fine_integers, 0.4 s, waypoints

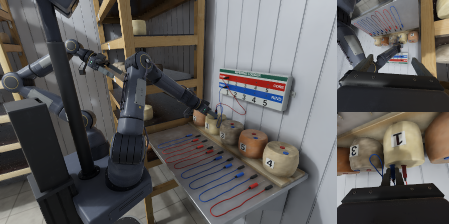R 625 -238 1022, 66 -48 -58, 59 81 0, 12. L 231 104 1292, 52 -63 -58, 77 64 0, 110. Base. Camera -213 -681 1404, 67 65 -36, 68 -73 -5
62528,-23757,102200,6872,21017,-3558,1174,23078,10396,129227,9424,20196,-4951,11000,0,0,0

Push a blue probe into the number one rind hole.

62490,-23742,102386,6898,20974,-3532,2674,23070,10394,129201,9368,20267,-4861,11000,42,31,-1
